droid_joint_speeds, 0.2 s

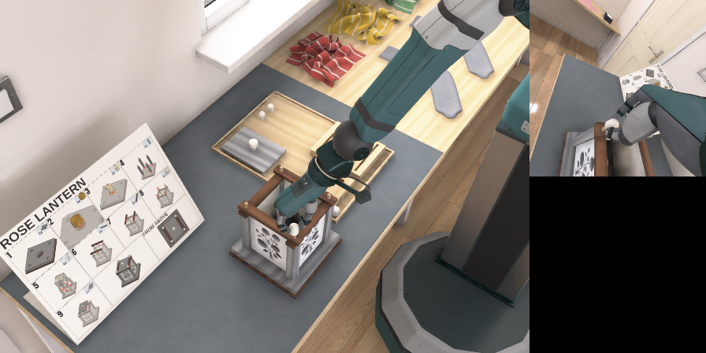R joints 33 45 102 -4 0, 573 -321 227, 0 0 -100, 83 -56 0, 7, tips 15 31 124, 16 62 125, 7 45 63. Torso joints 780. Base. Camera 1123 52 1197, -49 -40 -77, -63 78 -1

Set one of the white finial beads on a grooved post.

[-0.01, 0.01, -0.05, 0.09, -0.05, 1.00, 0.000, 0.000, 0.000, 0.000, 0.000, 0.000, 0.000, 0.000, 0.000, 0.000, 0.000, 0.000, 0.00]
